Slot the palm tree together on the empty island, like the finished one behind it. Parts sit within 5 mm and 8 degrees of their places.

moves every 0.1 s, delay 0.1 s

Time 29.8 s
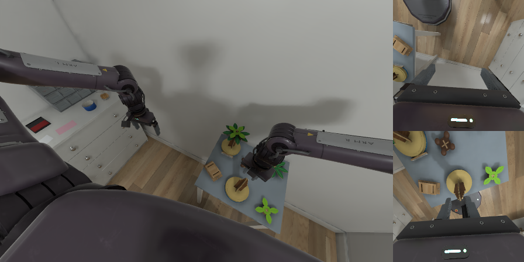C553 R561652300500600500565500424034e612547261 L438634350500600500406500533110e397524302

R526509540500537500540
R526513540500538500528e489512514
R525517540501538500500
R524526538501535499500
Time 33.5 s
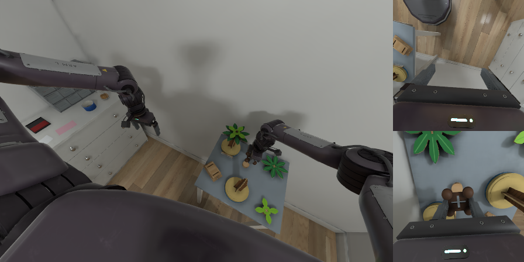C553 R580680332501600501462501407047e598571271 L438635350500600500406500533110e396524301

R489449479499504500500
R485453473500505500500
R480464464500507501500
R476474457499508501500e513486487
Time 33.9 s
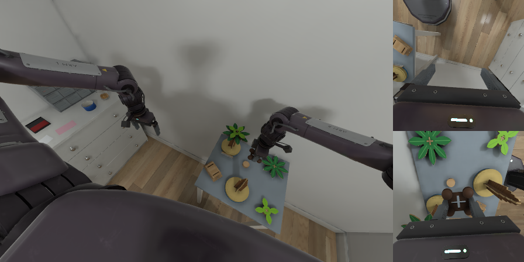C553 R575658324501600501457501410047e609560264 L438634350500600500406500533110e397524301

R473486453499508500500e510486489
R472495451499509500500e507496491
R475506457499508501500e505506493
R482514466499506500500e502511497
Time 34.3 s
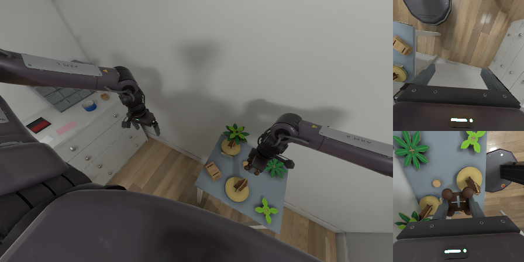C553 R564651305500600501446501416047e614556258 L438635350500600500406500533110e397524302

R490516480500504500500e499510500
R495515491
R498509497
R500503498
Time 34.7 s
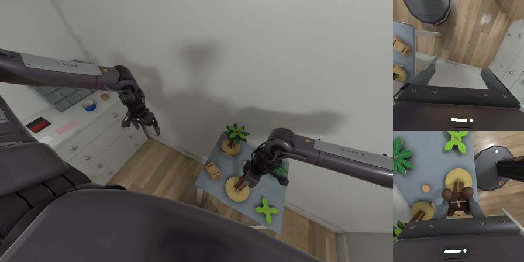C553 R558657296500600500440500420047e614560257 L438635350500600500406500533110e397524302

hold
hold
hold
R501501499
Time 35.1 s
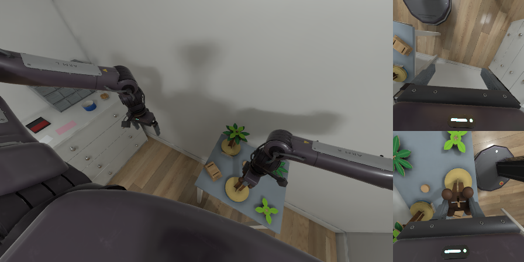C553 R558658296500600500440500420047e614560257 L438635350500600500406500533110e397524302

R500503500
R500504499
R500504499
R500505499
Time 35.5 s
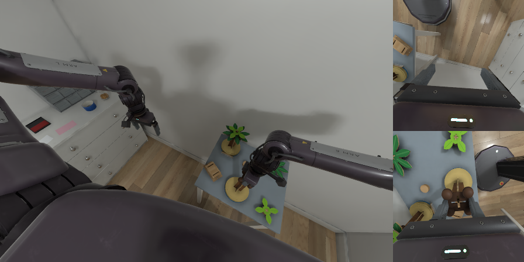C553 R558659296500600500440500420047e614561257 L438635350500600500406500533110e397524302

R501505498
R501505498
R501505499
R500504499
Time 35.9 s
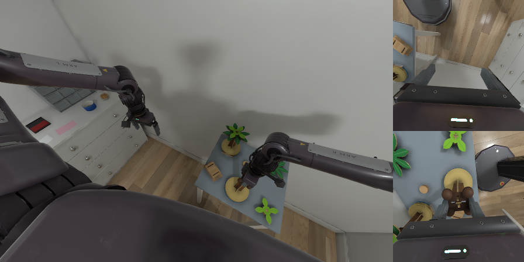C553 R558662296500600500440500420047e614562257 L438635350500600500406500533110e397524302

R500504499
R501505499
R501505499
R500505498
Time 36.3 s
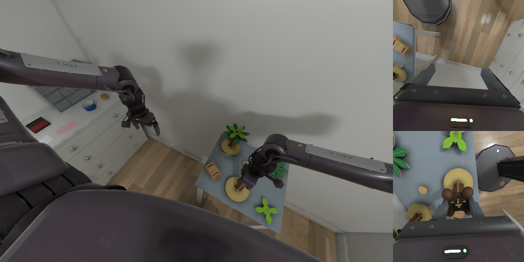C553 R558664296500600500440500420047e613563258 L438635350500600500406500533110e397524302

R500505498
R501504498
R501504499
R500505499
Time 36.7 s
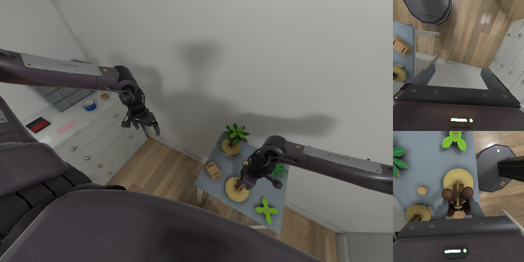C553 R558666296500600500440500420047e613564258 L438635350500600500406500533110e397524302

R500505499
R501505499
R501505498
R500505498
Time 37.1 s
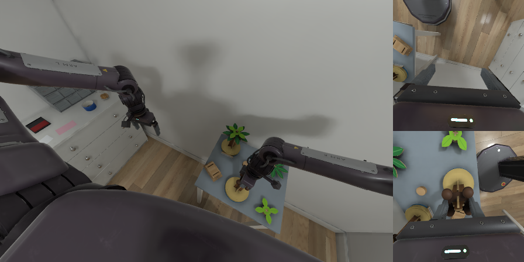C553 R558669296500600500440500420047e612566258 L438635350500600500406500533110e397524302

R500504499
R500504499
R501505499
R501505499
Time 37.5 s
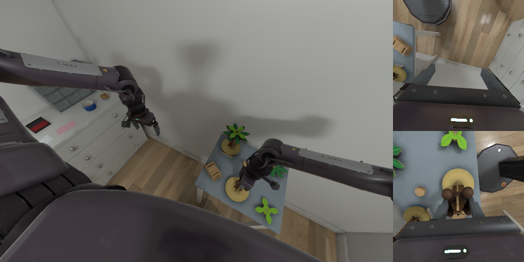C553 R558671296500600500440500420047e612567258 L438635350500600500406500533110e397524302

R501504499500500500529
R500503498
R500502498
hold
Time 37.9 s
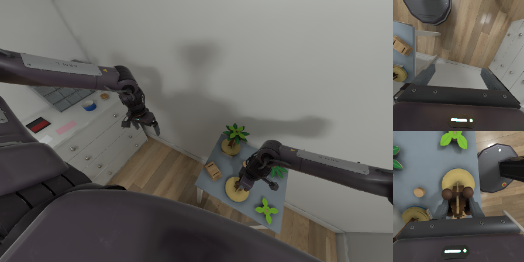C553 R558673296500600500440500420047e611568258 L438635350500600500406500533110e397524302

R501500499
hold
hold
hold
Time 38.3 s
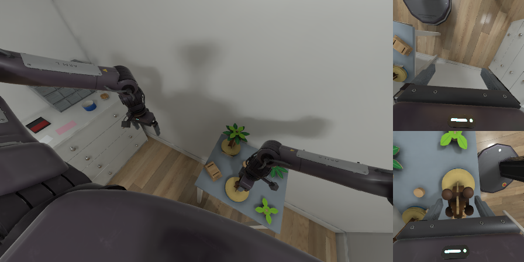C553 R558673296500600500440500420076e611568258 L438635350500600500406500533110e397524302

hold
R500488499
R500475499e504486500
R501463499e506479499
R503456499500499500500
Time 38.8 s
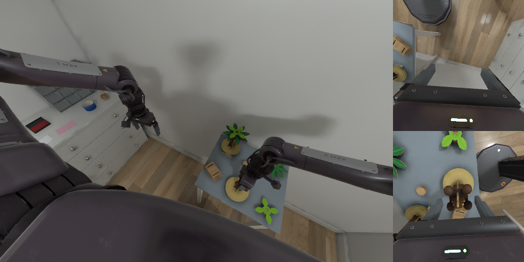C553 R558666296500600500440500420076e612565258 L438635350500600500406500533110e397524302

R511461503500493500500
R521472508499486500510
R534488514499478500500
R545502519500471500500
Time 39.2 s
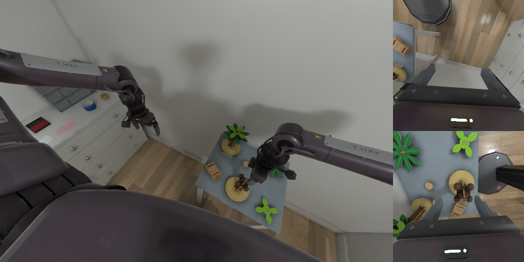C553 R565651299500600500453500412076e616556255 L438635350500600500406500533110e397524302

R550513520500468500500
R550519520500467500500e501499498
R548524520500468500500e498501503
R546527520501469500500e495502508
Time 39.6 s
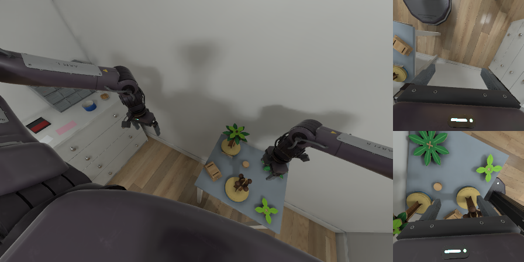C553 R586658308500600499499499400086e618555251 L438635350500600500406500533110e397524302

R544530519501470500500
R542532518501471500500
R538538515500473500500
R533542513501477500500
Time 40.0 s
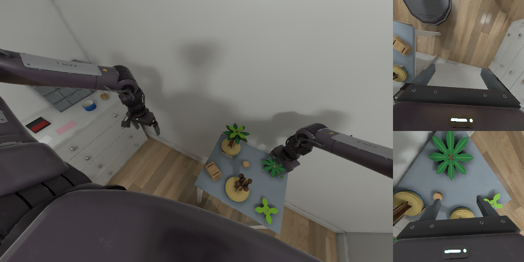C553 R605672316499600499542500409086e616557255 L438634350500600500406500533110e397524302

R524542510501484499500
R514539506501489499500
R506530502
R501520499500498500500
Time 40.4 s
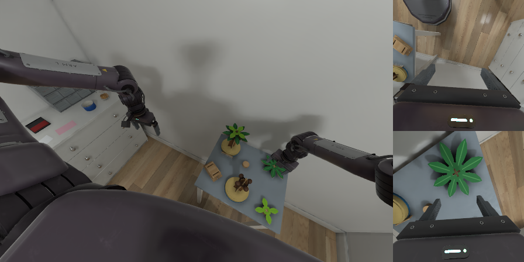C553 R615689320500600500562500421086e607568263 L437634350500600500406500533110e396524301

R499510498
R499503498
hold
hold
R500508498
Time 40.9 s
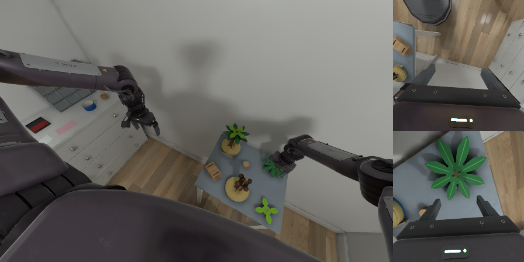C553 R615693320500600499562500422086e604573265 L438634350500600500406500533110e396524301

R500517498
R499524498
R499525498
R498521498
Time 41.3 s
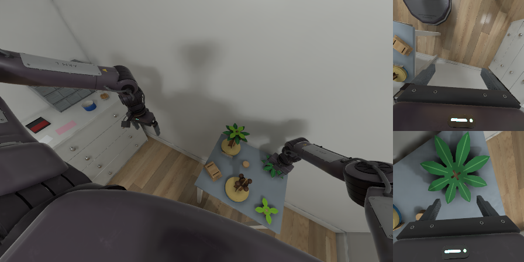C553 R615700320500600499562499422086e599579267 L438634350500600500406500533110e396524301

R499513498501500500460
R500506498501500500460
R500501498501500500460
hold
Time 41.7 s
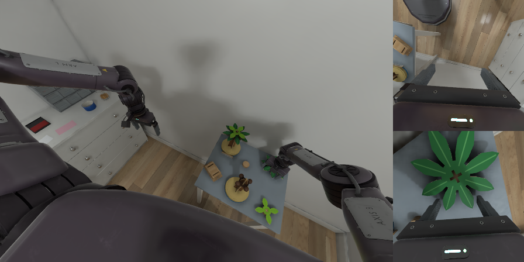C553 R615707320500600500562500422086e593586267 L438634350500600500406500533110e397524301

R500499497
R500499497500500500460
R500499497500500500490
R500499498500500500490
R500499498500500500490
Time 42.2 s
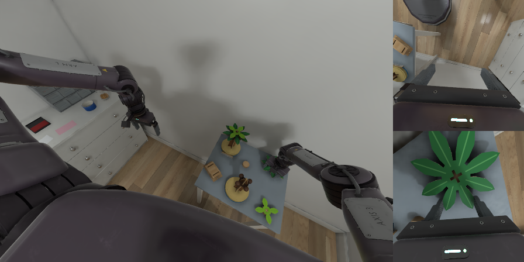C553 R615707320500600500562500422070e593586267 L438634350500600500406500533110e397524301

hold
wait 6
R499499497
hold
hold
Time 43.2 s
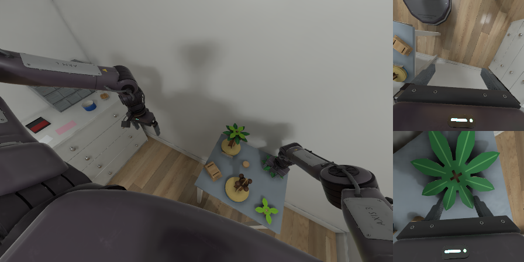C553 R615707320500600500562500422070e593586267 L438634350500600500406500533110e397524301

hold
R500487497
R500474497
R499461498
R496453496
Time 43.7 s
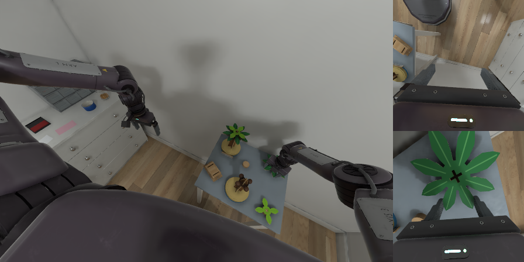C553 R615702320500600501562500422070e599580266 L438635350500600500406500533110e397524301

R493447495499501500500
R489445493
R484446491
R479448488500501501500
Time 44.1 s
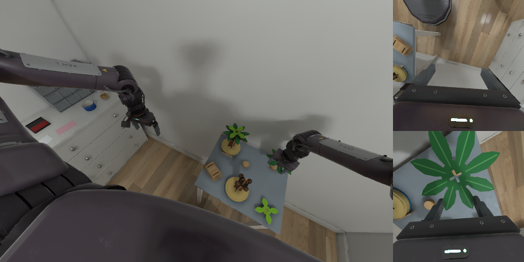C553 R611680319500600500562500421070e611564259 L437634350500600500406500533110e396524301

R472453486500502501500
R466458483499502500500
R459466480499502500500
R454474478500503500500
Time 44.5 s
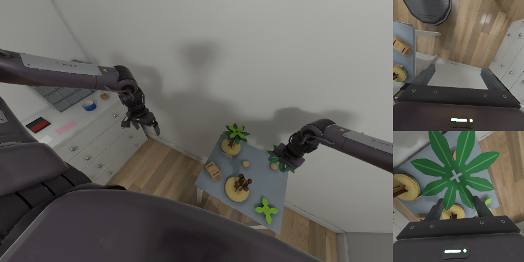C553 R600660313500600500560500420070e618553251 L437634350500600500406500533110e396524302

R451483476500503500500
R450489475499503500500
R449494475499503501500
R449497475500503501500e490501517
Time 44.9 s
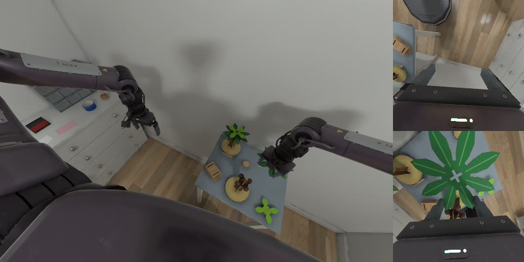C553 R579651304501600500556500417070e619551250 L438634350500600500406500533110e397524302

R449499474500503500500e487503521
R451502475500502500500e483508524
R457508478500502501500
R466513482500502501500
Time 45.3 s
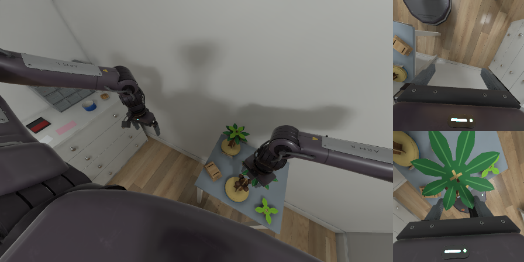C553 R556651293501600500553500415070e614553258 L438635350500600500406500533110e397524302

R479514489
R491514494500501500500
R498509497
hold
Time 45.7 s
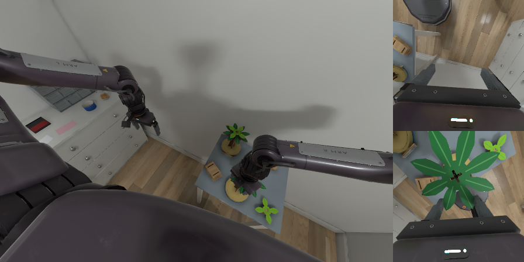C553 R546657288500600500551500414070e609558264 L438635350500600500406500533110e397524302

hold
hold
hold
hold
hold
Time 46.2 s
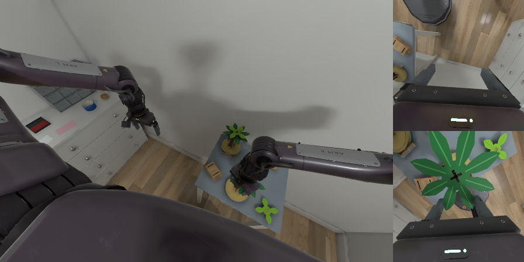C553 R546658288500600500551500414070e609559264 L438635350500600500406500533110e397524302

R501500500
hold
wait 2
R501500498
R501501498500499500500
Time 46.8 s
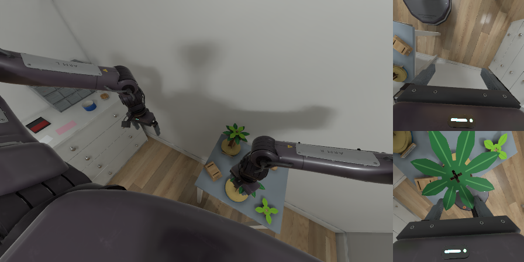C553 R546658289500600500551500414070e609559264 L438635350500600500406500533110e397524302

R501503498
R501503498
R501503498
R501503499
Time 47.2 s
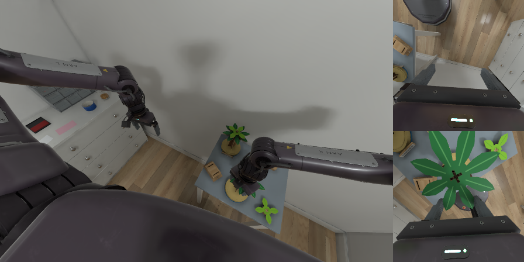C553 R546659288500600500552500414070e609559264 L438635350500600500406500533110e397524302

R500504499
R500504499
hold
R501501498
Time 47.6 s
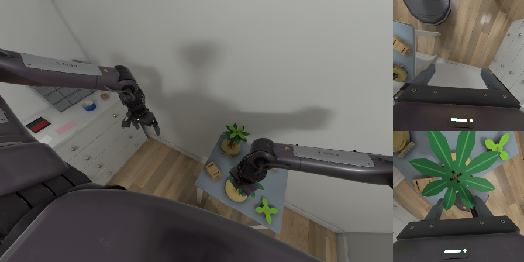C553 R546661288500600500552500414070e608560265 L438635350500600500406500533110e397524302

hold
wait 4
R500499499
R500498499
R501497499
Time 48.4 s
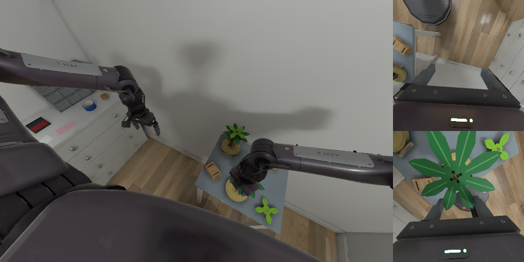C553 R546661288500600500552500414070e608561265 L438635350500600500406500533110e397524302

R501497498
R500500498
R500502498
R501504499
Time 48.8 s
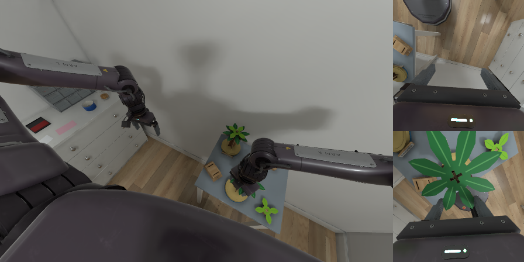C553 R546660288500600500552500414070e608560264 L438635350500600500406500533110e397524302

R501504499
hold
hold
hold
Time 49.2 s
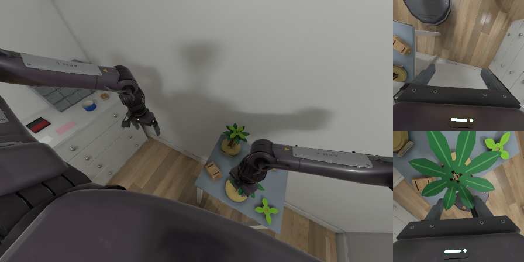C553 R546662288500600500552500414070e608561264 L438635350500600500406500533110e397524302

R500500498499500502500
R500500499498500505500
R501500499498500505500
R501502499
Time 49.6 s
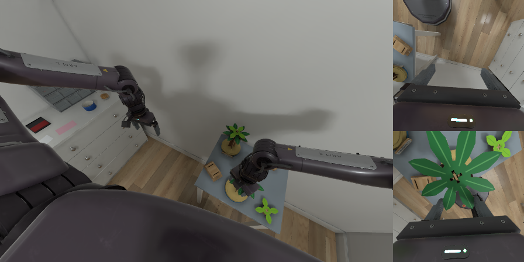C553 R546662288496600498552500414070e610561263 L438635350500600500406500533110e397524302

R500504499
R500504499
R500504499
R500504498
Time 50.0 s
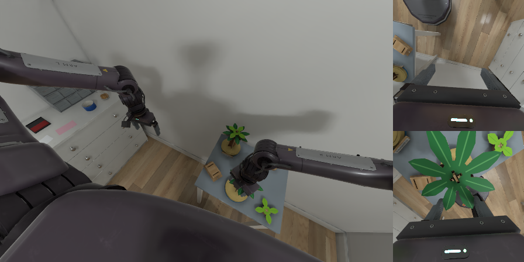C553 R546664288495600497552500414070e610562262 L438635350500600500406500533110e397524302

R501504498
R501504498
R501505499
R501505499
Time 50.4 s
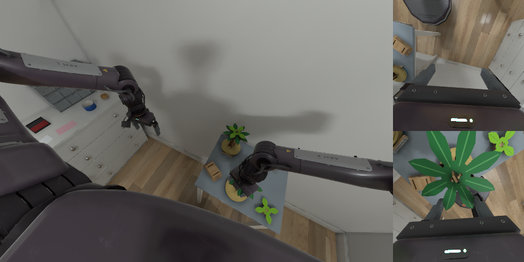C553 R546666288495600497552500414070e610563262 L438635350500600500406500533110e397524302

R501503499500500500516
R500502499
hold
hold
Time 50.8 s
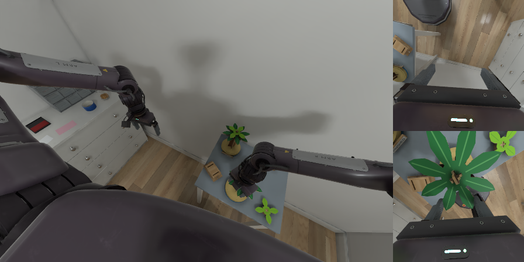C553 R546668288495600497552500414070e609564262 L438635350500600500406500533110e397524302

R501500499
hold
hold
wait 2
R501489498e502490501
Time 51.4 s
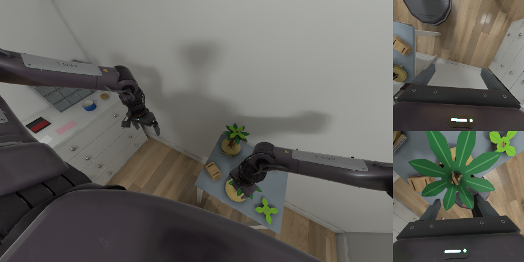C553 R546668288495600497552500414086e609564262 L438635350500600500406500533110e397524302

R502477497e504485499
R510470493501499500500
R520469486501497499520
R533475478500496499500
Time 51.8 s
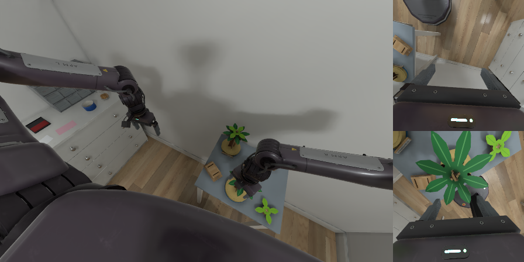C553 R548660287495600498552501415086e612559260 L438635350500600500406500533110e397524302

R543482472500495499500
R548487469501494498500
R547490469501494498500
R540493473501495498500
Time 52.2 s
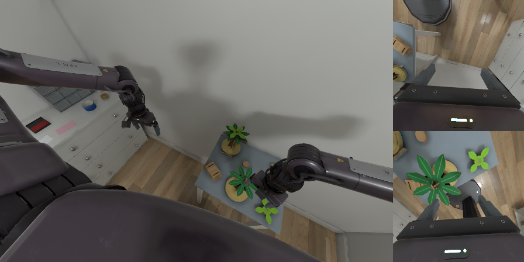C553 R564651276497600498558501419101e623553240 L438635350500600500406500533110e397524302

R534498477501496498500
R527512482500497499500
R522529486500498499500e502505481
R517543489500498499500e500509496
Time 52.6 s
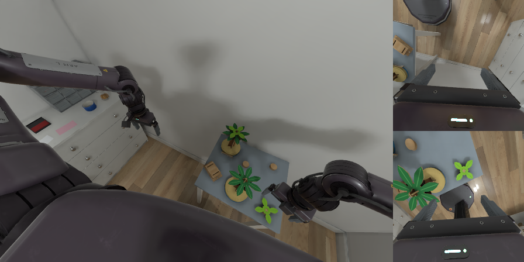C553 R580651266499600500564501423106e628553218 L438635350500600500406500533110e397524303

R512551492e499515506
R507555494e497522513
R504553496e496522518
R502546498501499500500
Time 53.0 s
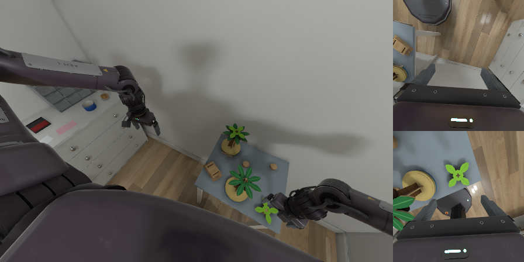C553 R585673263500600499565500424106e627559219 L438635350500600500406500533110e397524302

R500538499
R499529498e495519509
R500521499e496516504
R500511499
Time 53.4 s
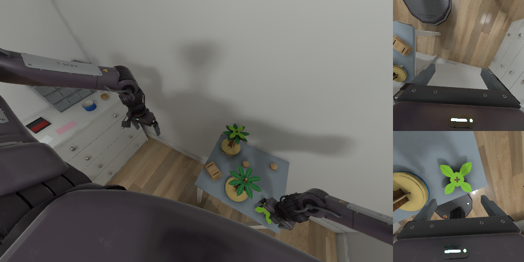C553 R586691262500600499566500425106e625567225 L438635350500600500406500533110e397524302

hold
hold
hold
hold
R500508500
